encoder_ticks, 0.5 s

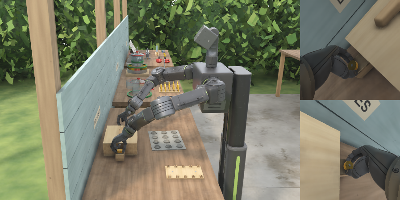R joints 76 41 -106 96 36 -71 105, 564 -213 60, 0 0 -100, 87 -50 0, 20, tips 7 23 104, 21 54 105, 4 58 105, -9 35 48, -18 34 43. L joints 86 33 -121 96 37 -46 87, 563 122 60, 0 0 -100, -99 14 0, 31, tips 13 -17 105, 20 -61 105, 5 -61 105, -8 -33 55, -18 -33 50. Torso joints 788. Base. Camera 437 1704 882, -3 -95 -32, -100 3 0
2915,2513,840,3142,2458,1238,3241,20,7,23,104,21,54,105,4,58,105,-9,35,48,-18,34,43,3031,2429,675,3144,2471,1524,3035,31,13,-17,105,20,-61,105,5,-61,105,-8,-33,55,-18,-33,50,788,0,0,2048

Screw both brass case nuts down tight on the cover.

2913,2504,845,3135,2468,1213,3257,27,7,20,104,21,59,106,4,62,106,-9,35,47,-18,33,43,3031,2429,675,3144,2471,1525,3035,31,13,-17,105,20,-61,105,5,-61,105,-8,-33,55,-18,-33,50,788,0,0,2048
